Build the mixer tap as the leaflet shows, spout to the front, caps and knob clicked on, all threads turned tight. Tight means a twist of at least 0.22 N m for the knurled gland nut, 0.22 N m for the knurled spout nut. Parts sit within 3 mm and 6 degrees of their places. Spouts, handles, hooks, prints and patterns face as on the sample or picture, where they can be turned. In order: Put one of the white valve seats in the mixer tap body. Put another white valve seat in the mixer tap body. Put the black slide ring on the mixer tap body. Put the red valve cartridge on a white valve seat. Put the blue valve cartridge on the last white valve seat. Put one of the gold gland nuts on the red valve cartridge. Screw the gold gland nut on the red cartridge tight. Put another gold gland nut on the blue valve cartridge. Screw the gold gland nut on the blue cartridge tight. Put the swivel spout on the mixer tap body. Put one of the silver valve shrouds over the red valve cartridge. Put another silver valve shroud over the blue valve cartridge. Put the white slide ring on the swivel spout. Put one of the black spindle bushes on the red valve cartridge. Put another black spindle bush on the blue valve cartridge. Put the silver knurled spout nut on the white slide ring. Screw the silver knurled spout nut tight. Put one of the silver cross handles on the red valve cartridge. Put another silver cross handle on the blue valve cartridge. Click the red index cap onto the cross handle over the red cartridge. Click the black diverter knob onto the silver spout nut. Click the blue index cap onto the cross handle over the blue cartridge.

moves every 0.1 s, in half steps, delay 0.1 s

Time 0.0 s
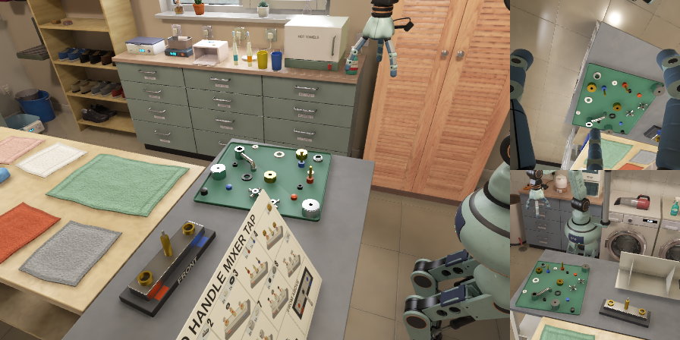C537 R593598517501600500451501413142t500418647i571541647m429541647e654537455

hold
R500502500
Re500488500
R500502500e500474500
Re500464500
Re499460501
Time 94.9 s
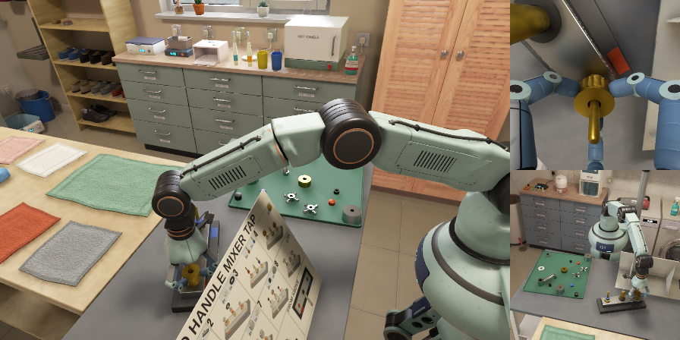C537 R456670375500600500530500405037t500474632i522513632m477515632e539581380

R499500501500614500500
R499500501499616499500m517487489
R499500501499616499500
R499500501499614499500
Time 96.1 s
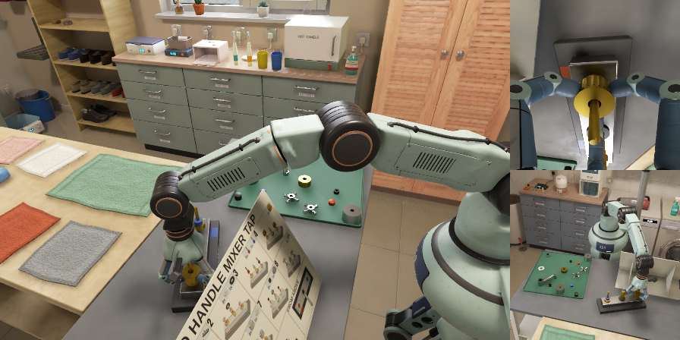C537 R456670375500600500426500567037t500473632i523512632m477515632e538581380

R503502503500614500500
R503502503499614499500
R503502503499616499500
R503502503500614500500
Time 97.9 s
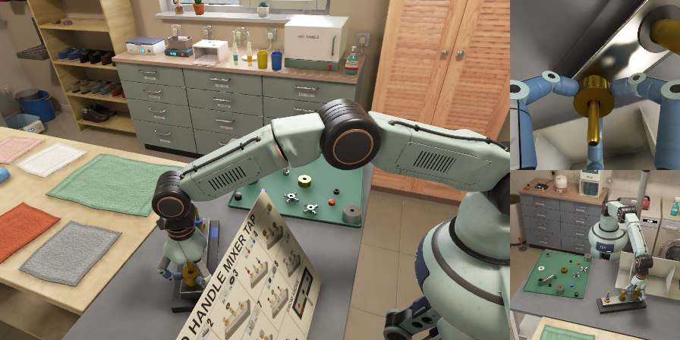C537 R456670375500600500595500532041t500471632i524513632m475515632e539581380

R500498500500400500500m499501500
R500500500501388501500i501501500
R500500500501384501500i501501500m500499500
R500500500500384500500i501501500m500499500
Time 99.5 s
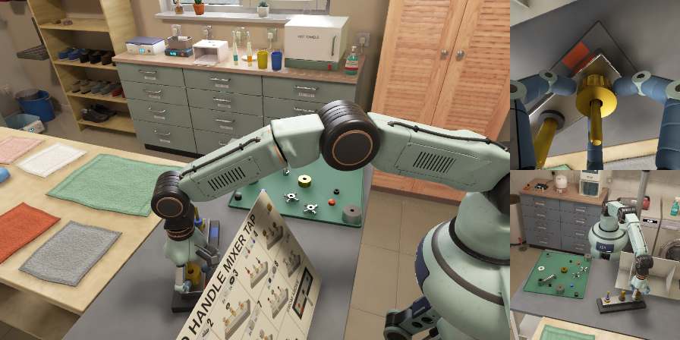C537 R456670375500600500418500443046t500469632i527515633m473516633e538581380

R500500500499386501500
R500500500500384500500
R500500500501384501500
R500500500501384501500
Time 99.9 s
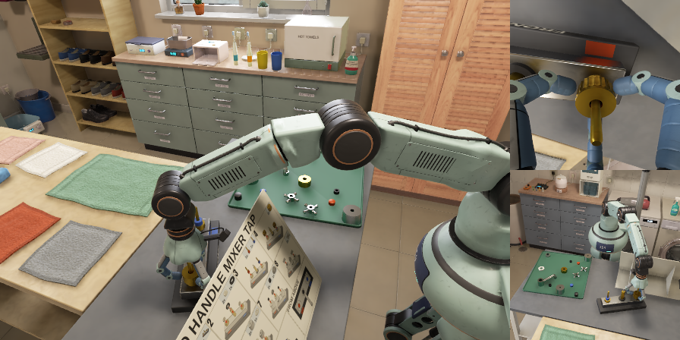C537 R456670375500600500480500402046t500469632i527515633m473516633e538581380

R500498500500384500500
R500500500500382500500
R500500500501384501500
R500500500501386501500
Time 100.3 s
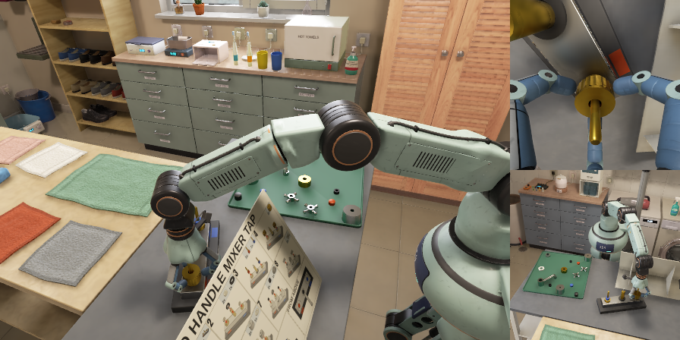C537 R456670375500600500572500431046t500469632i527515633m473516633e538581380

R500500500499394501500
R500500500499434501500
R500500500500476500500
R500500500
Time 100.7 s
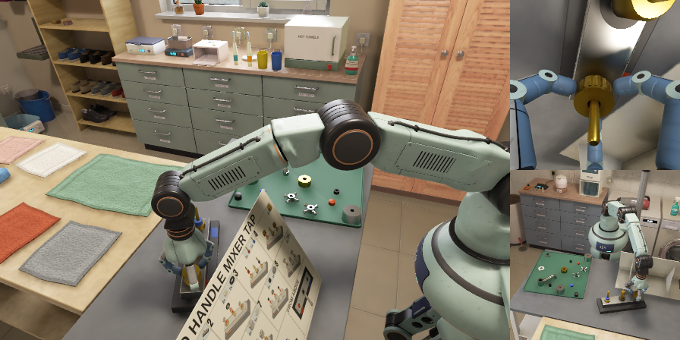C537 R456670375500600500599500486046t500469632i527515633m473516633e539581380

hold
R500500500500502500500t500504500i496498500m504498500
R500500500500504500500
R500500500500504500500i496498500m504498500
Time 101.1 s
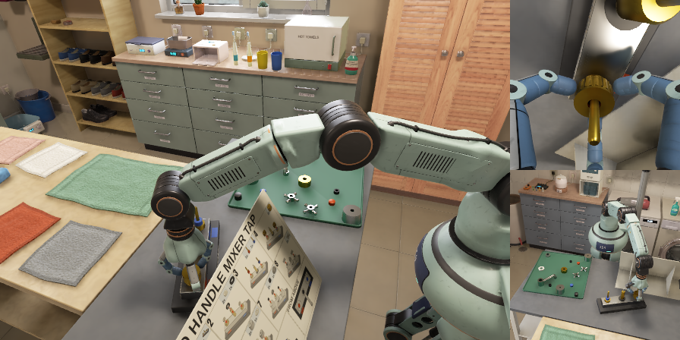C537 R456670375500600500599500486043t500471632i525514633m474515633e538581380

R500500500500506500500t500501500i496498500m499500500
R500500500500512500500t500505498i494496497m507496497
R500500500500524500500t500510495i488493492m513492492
R500500500500542500500t500510495i487493492m514491492
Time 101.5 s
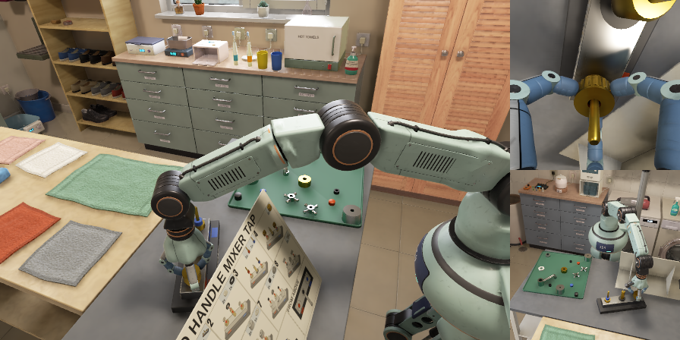C537 R456670375500600500598500478039t500472632i523513633m475514633e538581380

R500500500500574500500m513492493
R500498500500600500500i488494493
R500498500500614500500t500510496i487494493m513492493
R500500500499614499500t500511495i485493491m515491491
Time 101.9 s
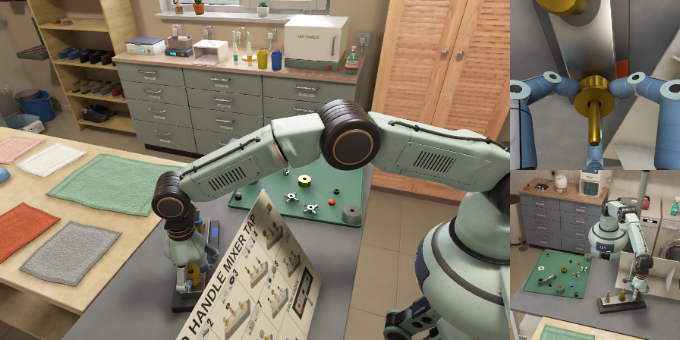C537 R456670375500600500567500426038t500473632i523512632m476514632e539581380

R500500500499614499500t500512494i483492490m516490490
R499500501500614497500t500513494i483491489m517489489
R499500501499614499500
R499500501500614500500t500512494
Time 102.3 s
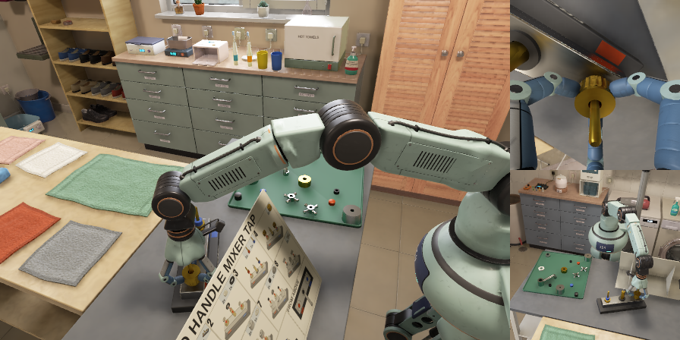C537 R456670375500600500498500400037t500474632i523513632m476514632e538581380

R499500501500616500500
R499500501499616499500
R499500501499614499500
R499500501500612500500
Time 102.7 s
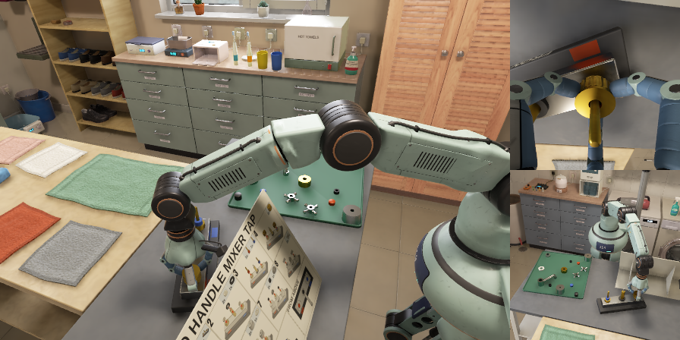C537 R456671375500600500415500447037t500474632i523513632m477514632e538582380

R500500503500614500500
R500500503499616499500
R500500503499616499500
R500500503500614500500
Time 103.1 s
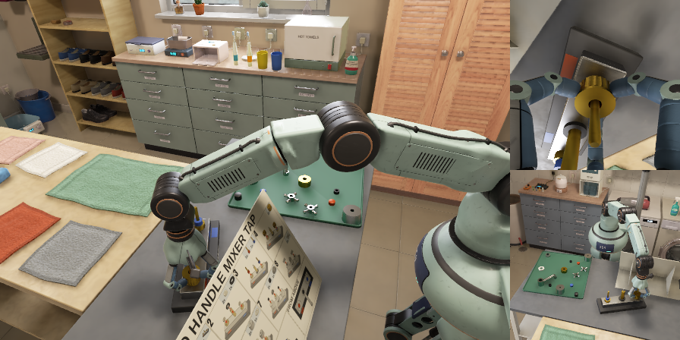C537 R456671375501600500405501530037t500474632i523513632m477514632e538582380

R500500503500614500500
R500500503500614500500i482492489
R502500504500616500500
R502500504500616500500
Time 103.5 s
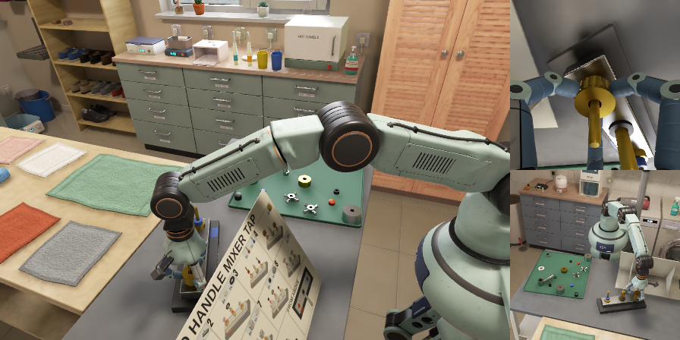C537 R456671375500600500451500587037t500474632i523513632m477514632e538582380

R503500503500614500500
R503500503500614500500
R501500501499614499500
R501502501500614497500
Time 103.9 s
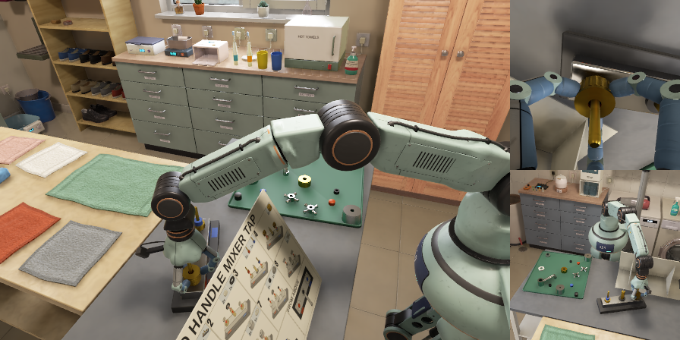C537 R456671375500600500545500589037t500474632i523513632m477514632e538581380

R501502501501614499500
R501502501501608499500
R501500501499566499500
R501500501500524500500
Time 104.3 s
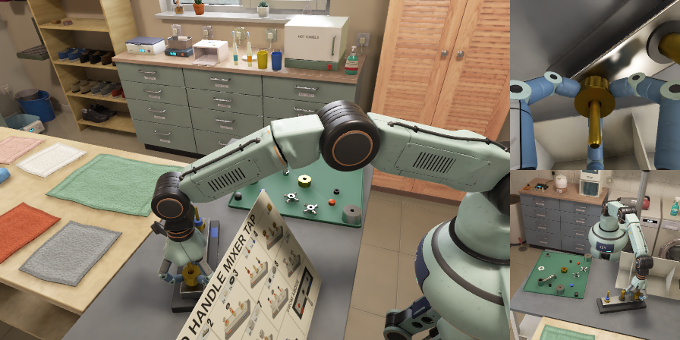C537 R456671375500600500593500535037t500474632i523513632m476514632e538582380

hold
hold
R501500501499496499500t500510495i486494492m513491493
R501500501499494499500t500503498i495498498m505497498
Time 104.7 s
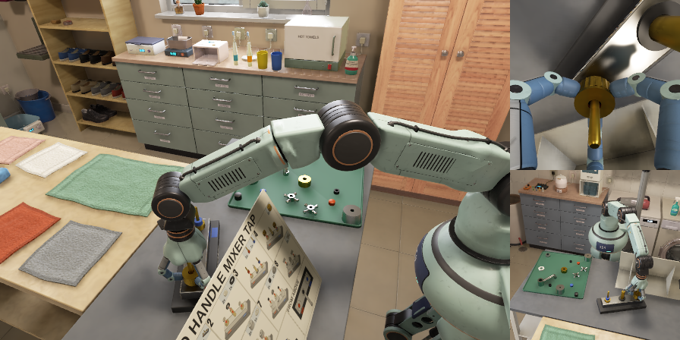C537 R456671375500600500597500526037t500474632i522513632m476514632e538581380

R503500500500482500500t500499500i501500500m500501500
R501500499500464500500t500497500i503501500m498502500
R500502500500430500500t500497500
R500502500501400501500i502501500
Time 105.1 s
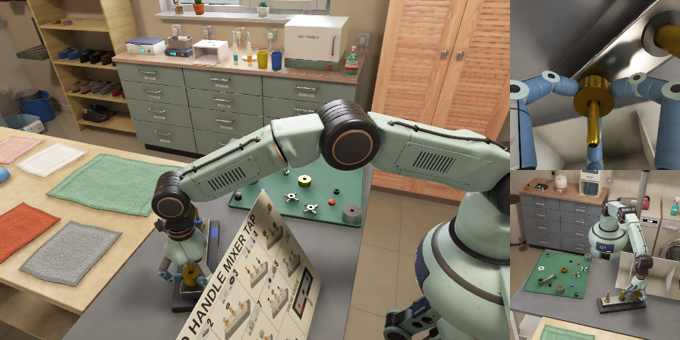C537 R456671375500600500589500546042t500470632i524514632m474515632e538582380

R500500500501386501500
R500498500500384500500
R500498500499384501500
R500500500499384501500i501501500
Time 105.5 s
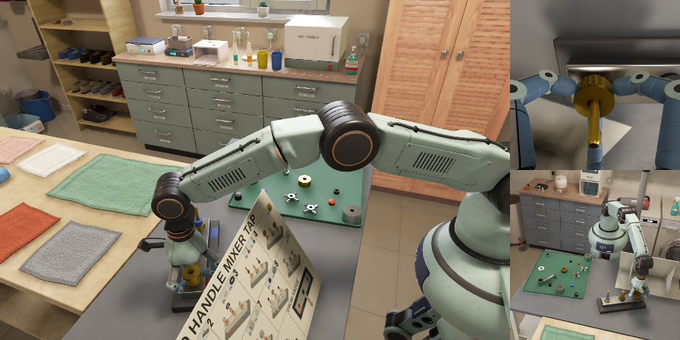C537 R456671375500600500535500594045t500469632i526514632m474515632e538582380

R500500500501386501500
R500500500501384501500
R500500500500384500500
R500500500500384500500
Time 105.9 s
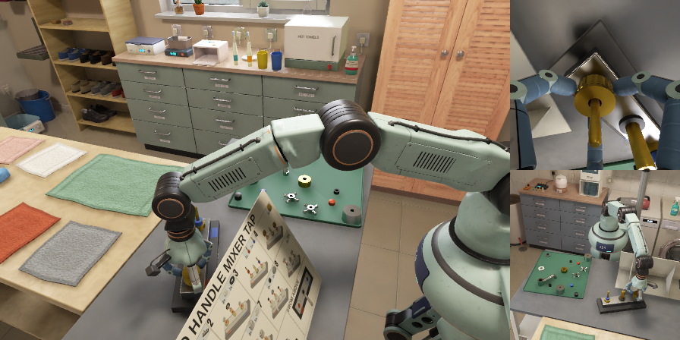C537 R456671375500600500440500580045t500469632i526515632m473515632e538581380

R500500500500384500500
R500498500500384500500
R500500500500386500500
R500500500499386501500
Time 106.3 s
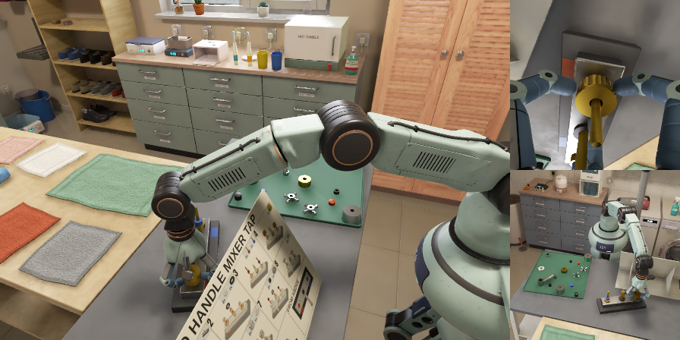C537 R456671375500600500400500505046t500469632i527515632m473515632e538582380

R500500500499384501500
R500500500501384501500
R500500500501384501500
R500500500500384500500
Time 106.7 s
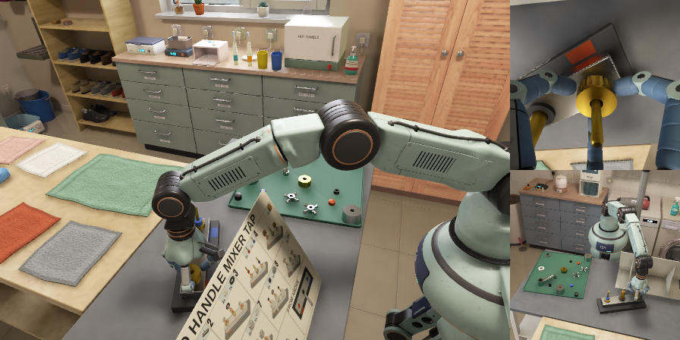C537 R456671375500600500432500427046t500469632i527515632m473515632e539581380

R500500500500384500500
R500500500501384501500
R500500500500382503500
R500500500500384500500
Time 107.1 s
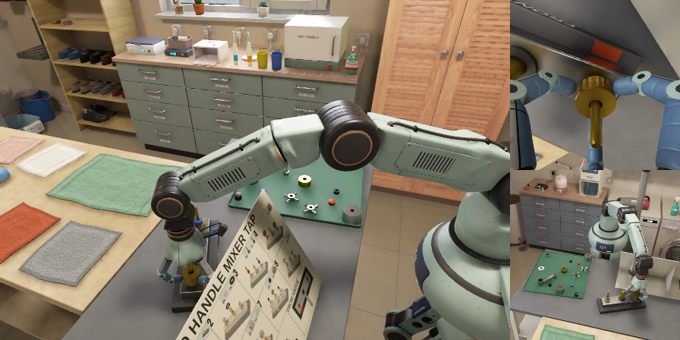C537 R456671375500600500513500401046t500469632i527515632m473515632e539581380

R500498500500384500500
R499500499501384501500
R500500500500384503500
R500500500499392501500
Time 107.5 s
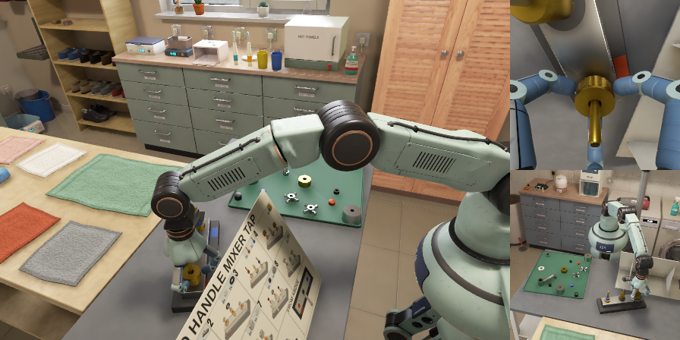C537 R456671375500600500579500438046t500469632i527515632m473515632e538582380

R500498500500432500500
R500500500500476500500
hold
hold
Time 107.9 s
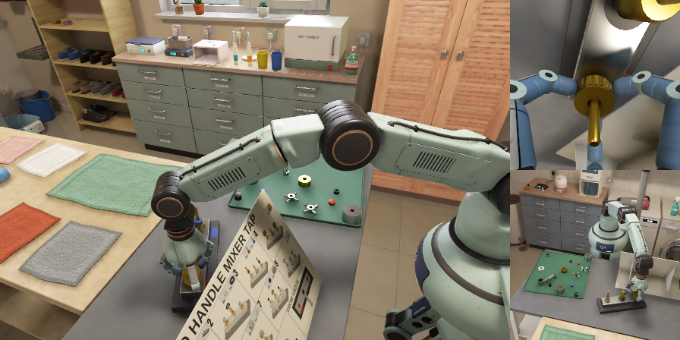C537 R456671375500600500599500486046t500469632i527515632m473515632e538581380

R500500500500502500500t500503500i496498500m504498500
R500500500500504500500
R500500500500508500500m504498500
R500500500500512500500i500500501m500499500
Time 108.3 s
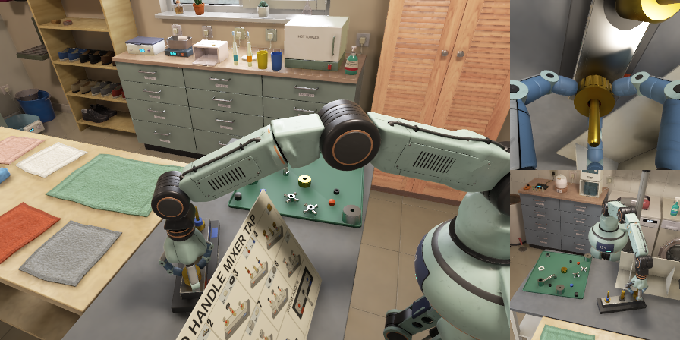C537 R456671375500600500599500485041t500471632i524514632m475514633e538581380

R500500500500524500500t500507498i492495496m508495496
R499500501500542500500t500513494i484491490m516490490
R499500501501570499500t500517490i478488484m522487484
R501500501501596499500t500513493i484491489m516489489
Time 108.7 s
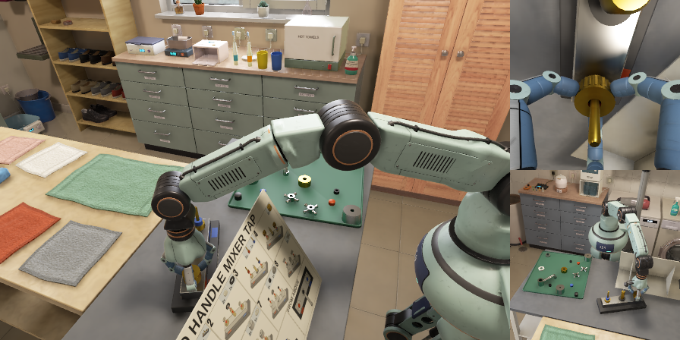C537 R456671375500600500591500459038t500473632i523513632m477514632e538582380

R501500501500606500500i484490489m516489489
R501500501499606499500t500514493i482489488m518488488
R500500500499610499500t500516492i480488486m520487486
R500500500499610499500
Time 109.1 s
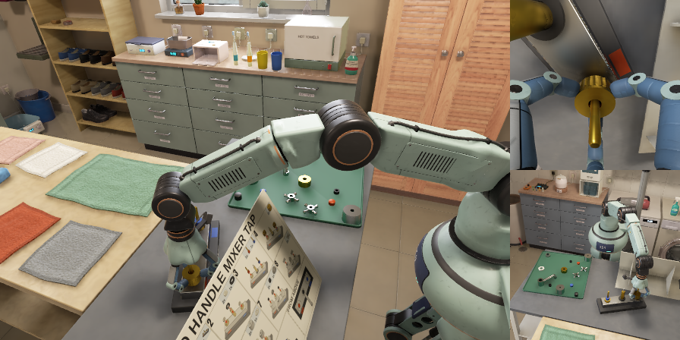C537 R456671375500600500534500406037t500473632i523514632m477514632e538581380

R500500500499606499500
R500500500499608499500
R500500500499608499500
R499500501499608499500
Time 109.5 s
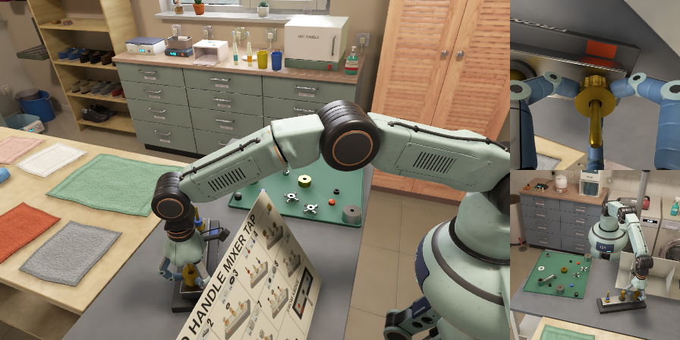C537 R456671375500600500455500411037t500473632i523514632m477514632e538581380

R499502501499608499500
R500502503500608500500
R501502501500608500500
R499502501499610499500
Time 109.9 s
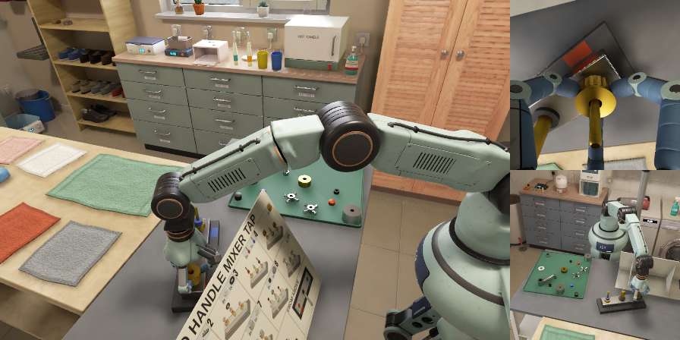C537 R456671375500600501404500472037t500474632i523513632m478515632e538582380

R499502501497608500500
R500502503499602501500
R500502503500562500500
R500502503500522500500
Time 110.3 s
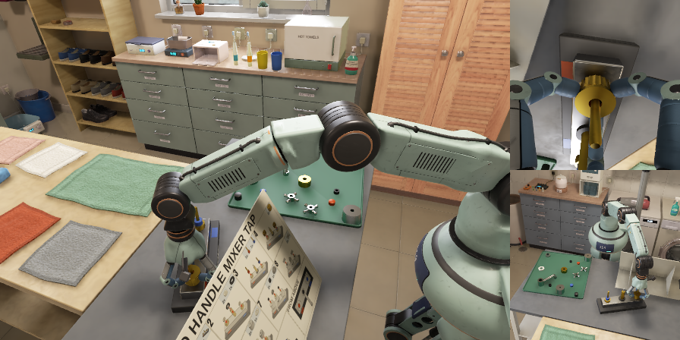C537 R456671375500600500411500546037t500473632i523513632m478515632e538582380

hold
hold
R500502503500544500500t500516491i479489485m519485486
R500502503500586500500
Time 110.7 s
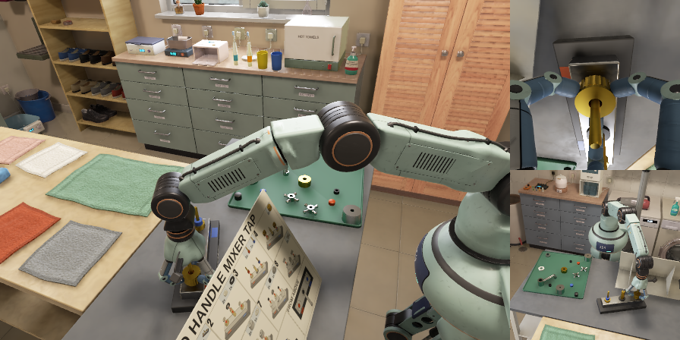C537 R456671375500600500413500549037t500473632i523513632m478515632e538582380

R500502503500600500500
R500502503500596500500
R500502503500560500500
hold
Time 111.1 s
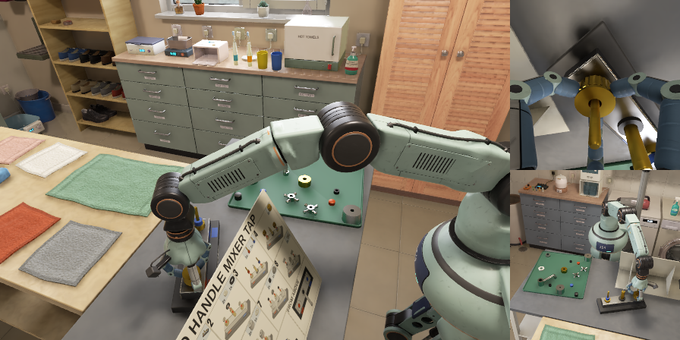C537 R456671375500600500470500595037t500473632i523513632m477514632e538582380

hold
R501500501500500500500
hold
R501502501500506500500
R501502501500542500500
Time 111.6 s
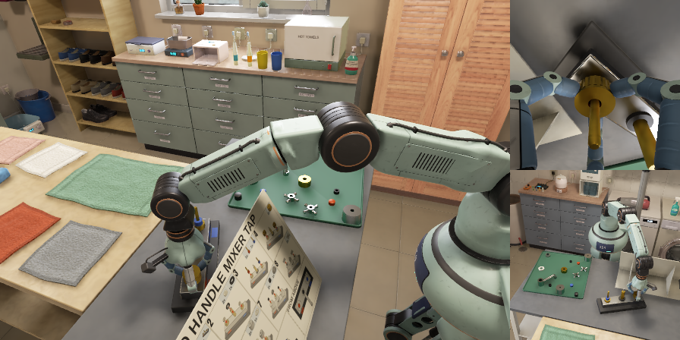C537 R456671375500600500474500596037t500473632i523513632m477514632e538582380

R501500501500582500500
R501500501500600500500
R501500501500594500500
R501500501500560500500
